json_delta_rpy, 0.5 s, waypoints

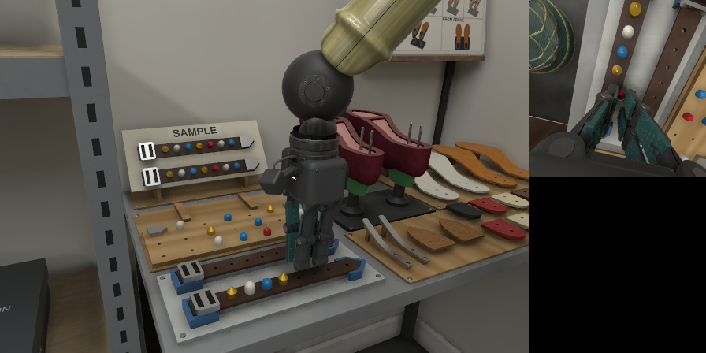R 680 -53 39, 0 0 -100, 100 -4 0, 12. Camera 291 218 325, 83 -43 -35, -45 -89 2

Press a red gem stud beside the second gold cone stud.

{"arm": {"position": {"x": -14.2, "y": 6.6, "z": -5.3}, "rotation": {"roll": 0.1, "pitch": 0.4, "yaw": 0.0}, "grip": 0.00}}
